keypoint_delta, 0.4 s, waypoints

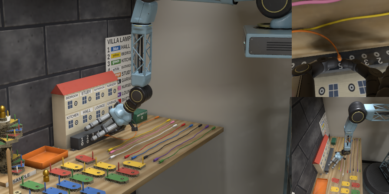R -179 669 2073, -57 76 32, -62 -14 -77, 5, tips 0 -17 159, 30 126 156, 0 11 158, -30 126 155. Base. Camera 709, 0 23 97, 100 0 0

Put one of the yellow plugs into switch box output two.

R533470495477501463485498433t500495499i500499501m500507501r500499501 B500500500
